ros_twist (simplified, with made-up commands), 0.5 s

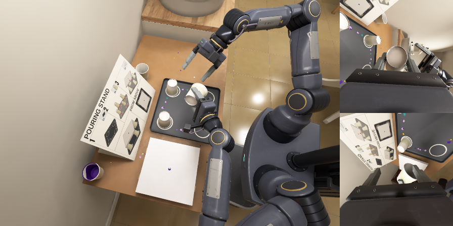R 528 -126 301, 37 59 -72, -83 -14 -54, 92. L 501 -36 269, 63 -72 -28, 3 -34 94, 53. Base. Camera 471 313 838, 14 -39 -91, -93 -37 2

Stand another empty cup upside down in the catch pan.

right_twist: {linear: {x: 0.108, y: -0.041, z: -0.018}, angular: {x: -0.52, y: -0.38, z: 0.33}}
right_gripper: {position: 0.092}
left_twist: {linear: {x: -0.038, y: -0.112, z: -0.060}, angular: {x: 0.54, y: -0.34, z: -0.33}}
left_gripper: {position: 0.050}
cmd_vel: {linear: {x: 0.000, y: 0.000}, angular: {z: 0.000}}
